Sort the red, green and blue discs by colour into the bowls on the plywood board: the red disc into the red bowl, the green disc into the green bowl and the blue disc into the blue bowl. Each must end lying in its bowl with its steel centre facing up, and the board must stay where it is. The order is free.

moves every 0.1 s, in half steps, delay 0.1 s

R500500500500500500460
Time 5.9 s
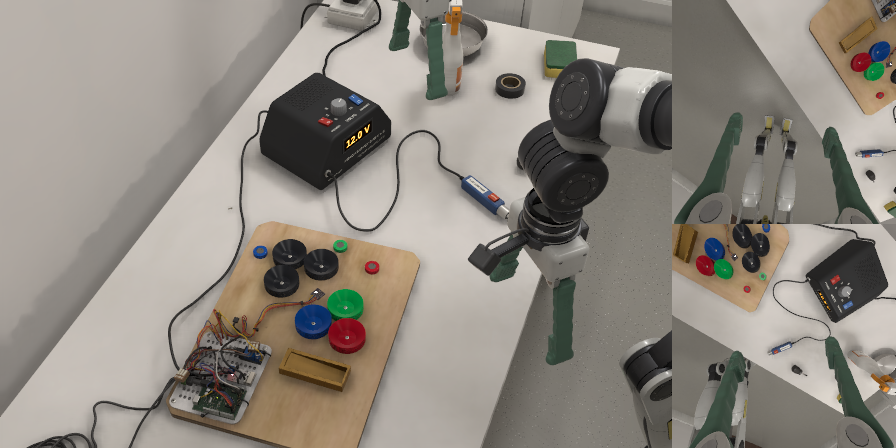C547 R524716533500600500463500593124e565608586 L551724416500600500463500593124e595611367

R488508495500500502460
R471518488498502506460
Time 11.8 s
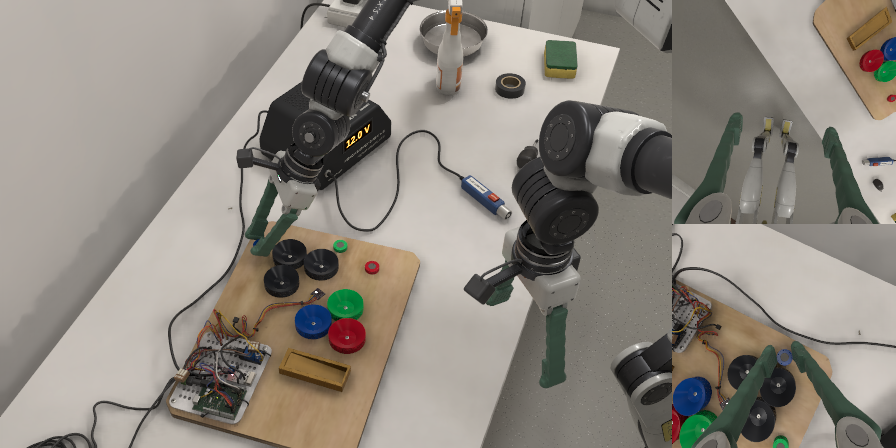C547 R456781500454587484468500595024e531663554 L551736416500600500463500593124e592627363

R551490412500476498500
R555500410500476498500
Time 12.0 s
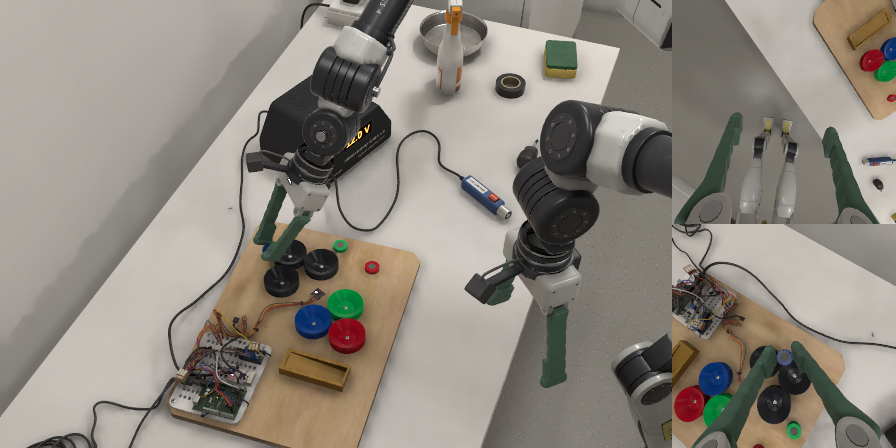C547 R461778492455587480459500591024e531660553 L551736416500600500463500593124e592627363

R555502410500474500500
R553506414500474500500
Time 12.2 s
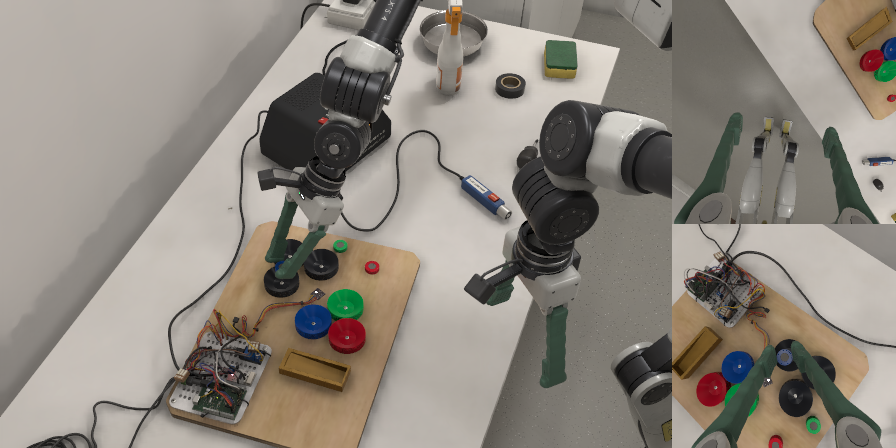C547 R467778482458588477451500587024e530660549 L551736416500600500463500593124e592627363

R550516420500476500500
R537528443500480500500
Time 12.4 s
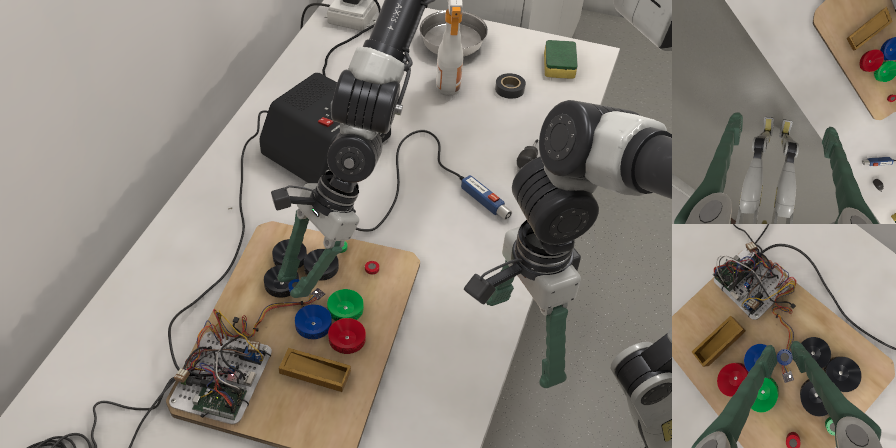C547 R473778472460587473442499582024e529659545 L551736416500600500463500593124e592627363

R521536467498486500500
R507532487
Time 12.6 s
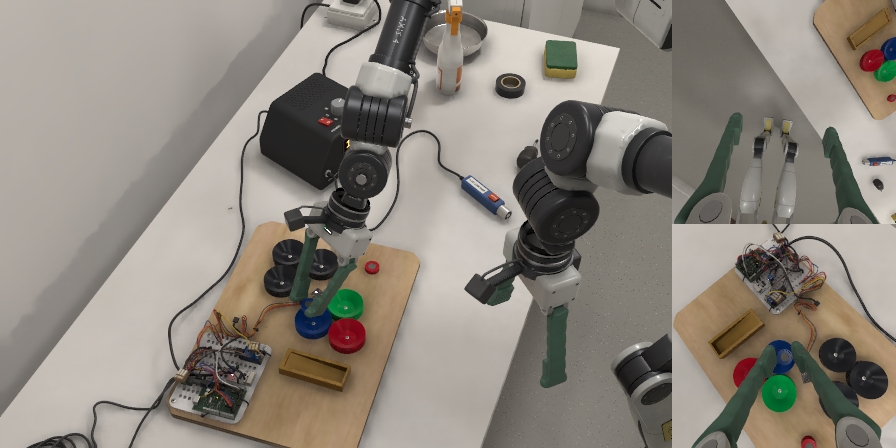C547 R477781465462588470436499577024e528661540 L551736416500600500463500593124e592627363

R502522498
R502510502500498500500
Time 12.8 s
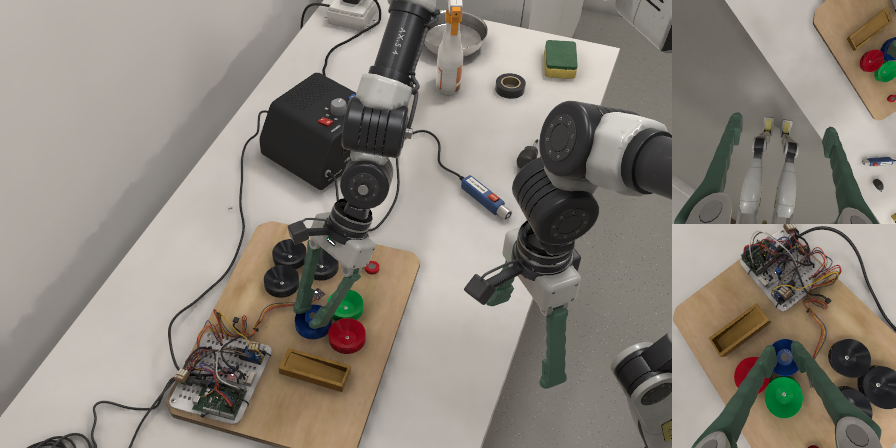C547 R478785463463587468434500575024e528664539 L551736416500600500463500593124e592627363

hold
R500502500
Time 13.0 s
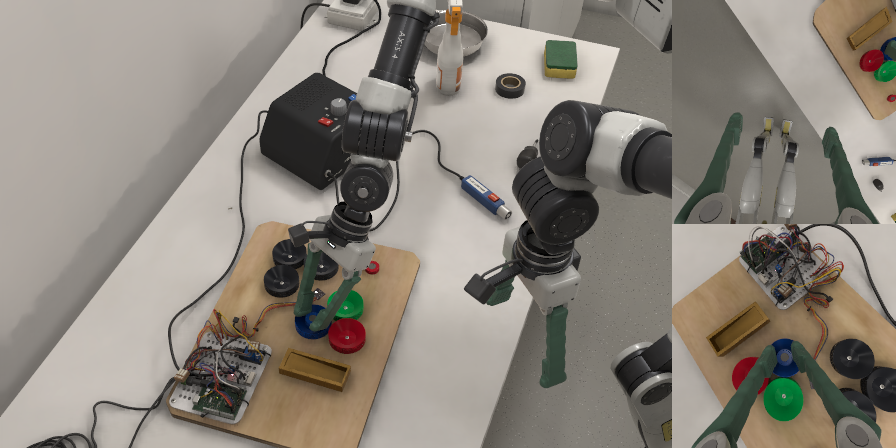C547 R478786464463587468434500575024e528665539 L551736416500600500463500593124e592627363

hold
R500502500500500500510 L500500500
R500502500500502500504
